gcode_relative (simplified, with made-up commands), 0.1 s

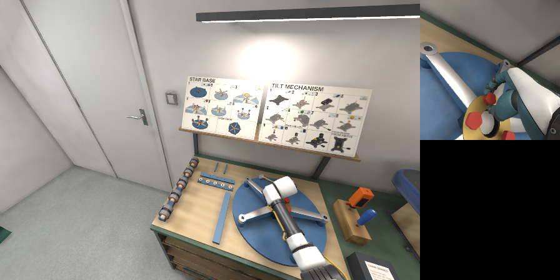R 471 -477 107, 1 1 -100, 68 -74 0, 14, tips 1 32 122, 24 57 124, 12 65 125, -10 40 59, -21 40 53. Base. Head -13 35. Camera 80 -23 816, 79 -18 -58, -22 -98 0

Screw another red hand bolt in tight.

G91 G1 X0.0 Y0.0 Z0.0 A0.0 B0.0 C0.0 S0.4
M100 (thumb) 2.0 0.6 -0.6
M100 (index) -0.4 1.4 1.3
M100 (middle) 0.0 -1.1 -1.1
